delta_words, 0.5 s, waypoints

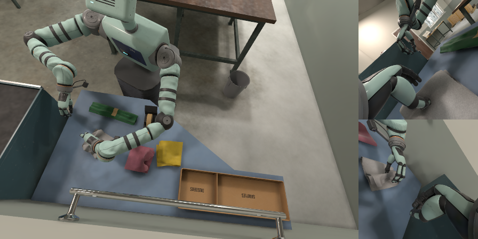R -461 771 378, -10 98 -19, -11 -20 -97, 5, tips 13 31 104, 18 48 105, 3 48 105. L -360 841 268, -34 92 20, 80 39 -45, 40, tips 12 -13 105, 18 -66 106, 3 -66 106. Base. Camera 875, 10 90 43, 99 -11 0

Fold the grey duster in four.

R right 0 open 1t500499500i500501500m500501500 L left 5 up 3 away 2 tipnear 1 tipright 1 open 14t500508500i500492500m500492500 B500500500
